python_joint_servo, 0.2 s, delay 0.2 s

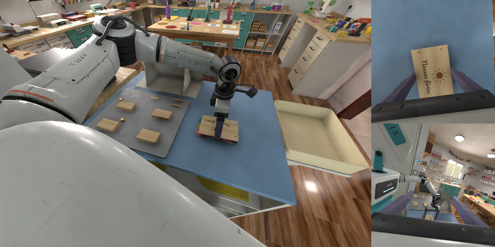R joints 57 52 -6 88 -41 90 -48, 425 -227 450, 2 100 -7, 99 0 16, 128. L joints 99 28 -110 88 -80 70 -15, 513 114 37, 3 -9 -100, -95 -31 0, 115. Torso joints 365. Base. Head 34 50. Camera 134 43 470, 54 36 -76, 55 -83 0
right.servo_j([1.001, 0.905, -0.113, 1.543, -0.718, 1.567, -0.830])
right.gripper.move(0.128)
left.servo_j([1.730, 0.490, -1.913, 1.527, -1.388, 1.219, -0.270])
left.gripper.move(0.115)
torso.move(0.365)
base.move(0.000, 0.000, 0.000)
head.move(0.587, 0.868)

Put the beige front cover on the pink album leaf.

left.servo_j([1.729, 0.489, -1.913, 1.530, -1.391, 1.218, -0.264])
left.gripper.move(0.108)
head.move(0.587, 0.867)
